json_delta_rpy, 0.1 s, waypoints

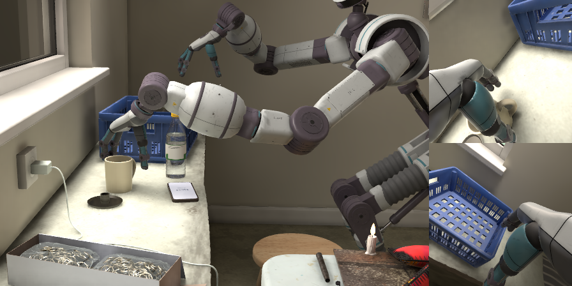R 752 -152 927, 0 0 -100, 100 0 0, 119, tips 21 -14 152, 30 130 154, 6 130 155. L 952 452 731, 0 0 -100, -87 50 0, 104, tips 21 5 153, 30 -120 155, 6 -120 154. Camera 706 2056 1181, -1 -97 -24, -100 0 2

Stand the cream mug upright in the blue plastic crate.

{"right": {"position": {"x": -0.9, "y": 0.3, "z": 0.4}}, "left": {"position": {"x": 2.0, "y": 10.0, "z": 0.0}, "thumb": {"thumb_x": 0.0, "thumb_y": -2.1, "thumb_z": 0.0}, "index": {"index_x": -0.1, "index_y": 0.0, "index_z": 0.0}, "middle": {"middle_x": 0.0, "middle_y": 1.9, "middle_z": 0.0}}}
